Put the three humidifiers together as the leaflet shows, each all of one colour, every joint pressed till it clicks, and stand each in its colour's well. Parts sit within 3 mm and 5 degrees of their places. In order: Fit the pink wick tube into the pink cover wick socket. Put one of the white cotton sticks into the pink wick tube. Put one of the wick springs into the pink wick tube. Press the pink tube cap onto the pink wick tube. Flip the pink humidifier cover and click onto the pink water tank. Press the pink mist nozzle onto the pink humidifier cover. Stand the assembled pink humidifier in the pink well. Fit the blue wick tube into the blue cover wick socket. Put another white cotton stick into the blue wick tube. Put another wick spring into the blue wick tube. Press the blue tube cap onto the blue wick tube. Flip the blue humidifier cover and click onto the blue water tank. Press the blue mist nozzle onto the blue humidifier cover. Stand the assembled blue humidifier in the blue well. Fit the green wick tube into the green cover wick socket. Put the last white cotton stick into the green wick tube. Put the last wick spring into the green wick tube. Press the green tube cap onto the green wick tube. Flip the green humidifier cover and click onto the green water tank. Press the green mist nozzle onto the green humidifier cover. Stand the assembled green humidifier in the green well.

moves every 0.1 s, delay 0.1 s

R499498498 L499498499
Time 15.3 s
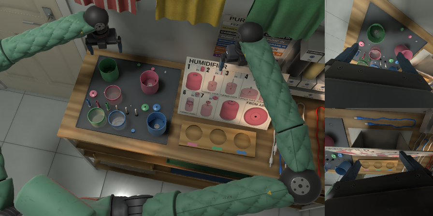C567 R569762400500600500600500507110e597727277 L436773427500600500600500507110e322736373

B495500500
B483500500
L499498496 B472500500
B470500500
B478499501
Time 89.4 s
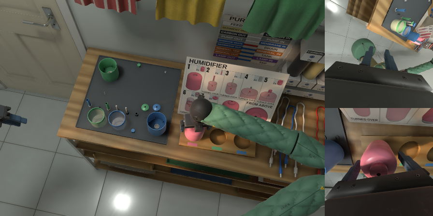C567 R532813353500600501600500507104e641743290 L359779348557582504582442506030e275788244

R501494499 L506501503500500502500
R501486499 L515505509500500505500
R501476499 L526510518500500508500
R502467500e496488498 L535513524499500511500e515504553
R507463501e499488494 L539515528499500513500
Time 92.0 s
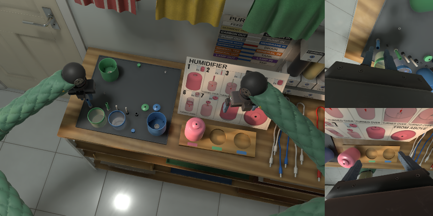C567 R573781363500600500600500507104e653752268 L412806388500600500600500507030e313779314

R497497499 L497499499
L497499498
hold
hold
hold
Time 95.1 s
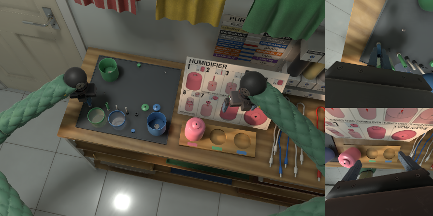C567 R572780363500600500600500507104e653752269 L411814388500600500600500507011e311783313

L512455494e512468509
L527460489e517461512
L540470485e523473518
L546479483e527485522
L549486482e530491524
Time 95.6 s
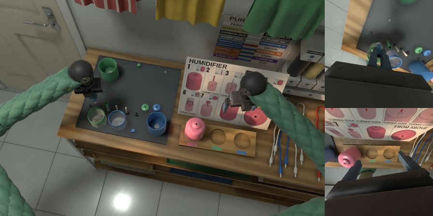C567 R573780363500600501600500507104e653752268 L421796384500600501600500507011e318769317

L550488482e532491524
L550490482
L551491481
L550492481
L551492480
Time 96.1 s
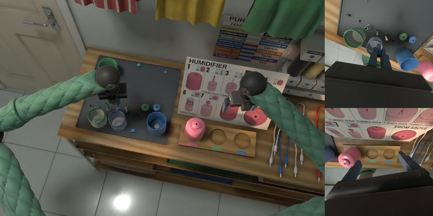C567 R572781363500600500600500507104e653752269 L447791375500600500600500507011e333763329

L550492481e541491521
L551492481e543490520
L551493481e543492519
L549495481e544494518
L543496484
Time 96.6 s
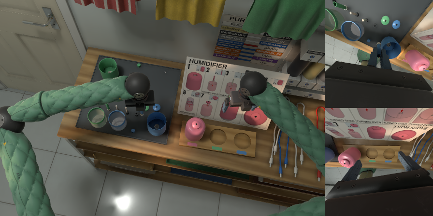C567 R573780363500600500600500507104e653752269 L477788365500600500600500507011e354757339

L532498487
L519501492
L510503495
L503504498
L500503498
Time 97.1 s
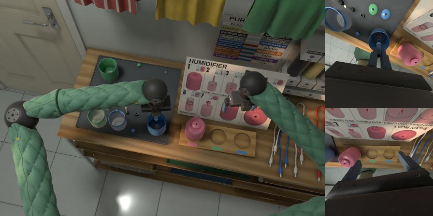C567 R572780363500600500600500507104e653752269 L490788360500600500600500507011e367755343

L499502498
hold
L499500499
hold
hold
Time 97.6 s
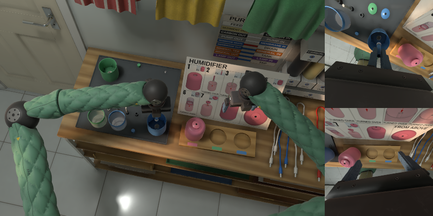C567 R573780363500600501600500507104e653752269 L490790360500600500600500507011e367756343

hold
L499511498
L499526498
L499539499
L499542499
L499533498
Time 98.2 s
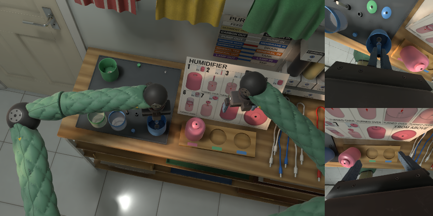C567 R572780363500600501600500507104e653752269 L490800360500600500600500507011e366762344

L499520498e501511502
L499511499
L499508499
L499507499
L499506499
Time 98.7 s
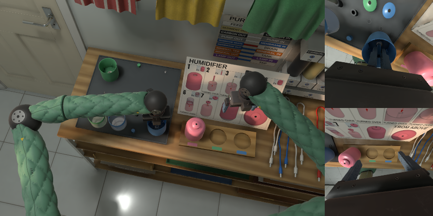C567 R573780363500600501600500507104e653752269 L490811360500600500600500507011e365767345

L500506499
L500508499
L500504499
L499499499
L499498499
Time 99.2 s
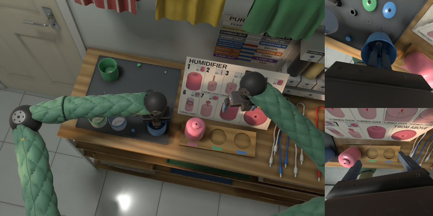C567 R572780363500600501600500507104e653752269 L490812360500600501600500507011e365768345

hold
hold
hold
L500498499500500500516
hold
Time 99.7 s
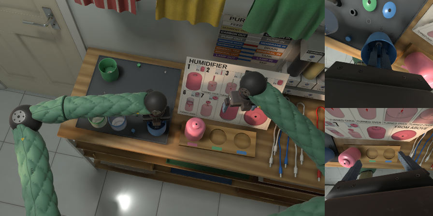C567 R572780363500600500600500507104e653752269 L490812360500600500600500507011e365768345

L499498499
hold
L499496499
L499486499
L497474500500501500500
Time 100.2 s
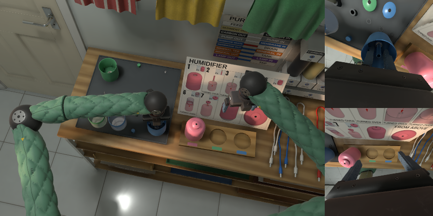C567 R572780363500600500600500507104e653752269 L490812360500600500600500507027e365768345

L486468506500504500500
L472471513500507500500
L460483520500508500500
L454495523500509500500
L454505523500509500500
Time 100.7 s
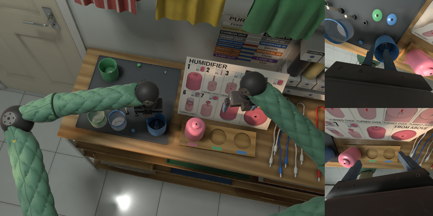C567 R572780363500600501600500507104e653752269 L480800365500600500600500498027e357764341

L454508523500509500500e469512487
L457511522500508500500e471512487
L462513519500507500500
L475513512500505500500
L489510504
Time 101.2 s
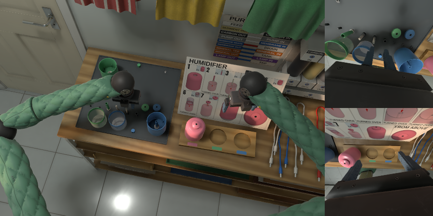C567 R573780363500600501600500507104e653752269 L458805377500600500599500483027e340769334

L498506500
L499503499
hold
hold
hold
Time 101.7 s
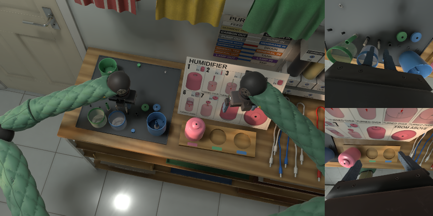C567 R573781363500600500600500507104e653752269 L455808379500600500598500481027e338772333

hold
L500507499
L500515499
L500516499
L499509499
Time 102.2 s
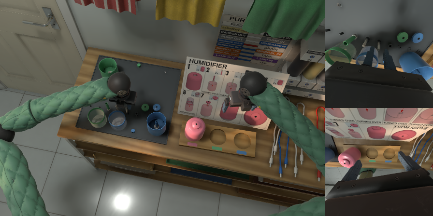C567 R572780363500600501600500507104e653752269 L455812379500600500598500481027e338774333

L499504499
L499502498
hold
hold
hold
